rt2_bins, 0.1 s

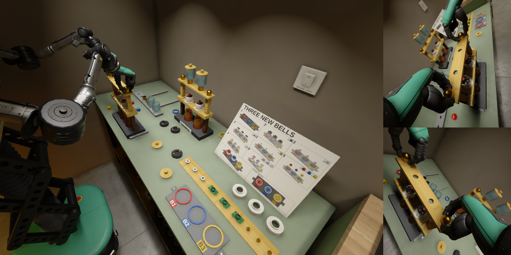R 519 -6 1049, 0 0 -100, 89 46 0, 20, tips 14 30 124, 24 64 125, 6 64 125, -9 40 59, -21 40 53. L 517 225 1051, 0 2 -100, -64 77 1, 19, tips 16 -27 124, 24 -61 125, 6 -61 125, -10 -40 60, -21 -39 54. Base. Camera 305 -808 1443, 48 61 -62, 80 -59 4

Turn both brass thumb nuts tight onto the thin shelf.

0 128 128 128 129 128 85 242 128 128 128 128 128 128 128 128 128 128 128 128 128 128 128 128 128 128 128 128 87 244 128 129 129 128 128 128 128 127 129 128 128 128 128 129 127 128 128 128
